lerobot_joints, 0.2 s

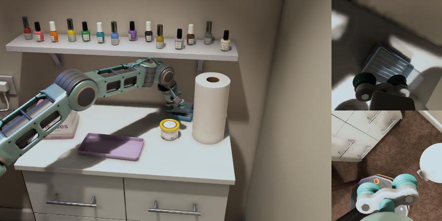R joints 135 23 67 107 40 -34 136, 479 -2 125, 4 47 -88, 83 -51 -23, 40. L joints 124 39 -28 41 -7 -48 57, 595 782 46, 31 32 -90, 94 6 34, 0. Torso joints 449. Camera 557 -313 701, 0 85 -52, 100 1 1
{"right_j1.pos": 134.7, "right_j2.pos": 23.1, "right_j3.pos": 67.1, "right_j4.pos": 107.0, "right_j5.pos": 40.0, "right_j6.pos": -34.4, "right_j7.pos": 136.2, "right_grip.pos": 100, "left_j1.pos": 123.9, "left_j2.pos": 39.4, "left_j3.pos": -28.0, "left_j4.pos": 40.7, "left_j5.pos": -6.8, "left_j6.pos": -48.5, "left_j7.pos": 57.2, "left_grip.pos": 0, "t1.pos": 448.9}

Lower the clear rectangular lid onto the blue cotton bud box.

{"right_j1.pos": 134.7, "right_j2.pos": 23.1, "right_j3.pos": 67.1, "right_j4.pos": 107.0, "right_j5.pos": 40.0, "right_j6.pos": -34.4, "right_j7.pos": 136.2, "right_grip.pos": 100, "left_j1.pos": 124.0, "left_j2.pos": 39.3, "left_j3.pos": -28.1, "left_j4.pos": 41.3, "left_j5.pos": -6.8, "left_j6.pos": -47.5, "left_j7.pos": 57.2, "left_grip.pos": 0, "t1.pos": 448.8}
